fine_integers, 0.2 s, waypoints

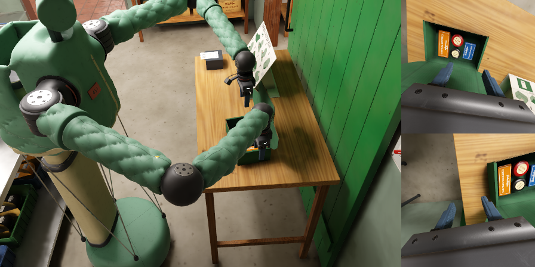R 796 -34 190, -1 0 -100, -29 96 0, 60. L 725 234 249, 0 0 -100, -29 96 0, 68. Base. Camera 749 -1006 1263, -14 70 -70, 99 13 -7
79615,-3390,19049,4611,-31025,-8,6015,72503,23353,24884,-4560,31051,-50,6777,0,0,0

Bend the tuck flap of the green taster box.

79601,-3390,19101,4620,-31145,48,6015,73387,23110,31227,-4488,31099,57,6777,-4,2,4
